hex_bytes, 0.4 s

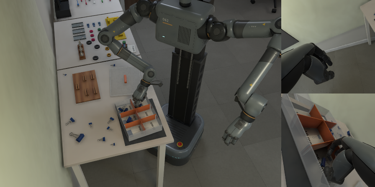R -44 1358 1138, -12 99 2, -60 -6 -80, 18, tips 17 22 108, 26 68 109, 6 45 65, -13 42 58. L 390 1122 715, 0 100 1, 75 -1 66, 15, tips 17 -31 123, 25 -63 125, 6 -63 125, -13 -41 67. Base. Camera 1383, -2 74 67, 100 3 0

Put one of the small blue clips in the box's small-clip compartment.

72892956F82E80C8ADD1C8068117FB8008008008007FF8527FF7EC84F800800800800800800D74800800800800800800800800800800800800800800800
